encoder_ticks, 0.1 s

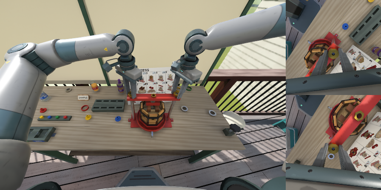R joints 129 38 -124 122 112 -69 132, 498 -194 293, 0 0 -100, 88 47 0, 35. L joints 96 25 -82 115 -81 98 -133, 503 56 292, 0 0 -100, 69 73 0, 35. Torso joints 739. Base. Head -1 46. Camera 137 -2 665, 69 -1 -72, -2 -100 0
3514,2482,636,3433,3328,1263,3550,35,3141,2330,1121,3352,1131,3158,539,35,739,0,0,2048,2035,2572

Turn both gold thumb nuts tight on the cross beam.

3517,2481,633,3432,3330,1266,3582,25,3138,2329,1125,3352,1130,3162,505,25,739,0,0,2048,2035,2572
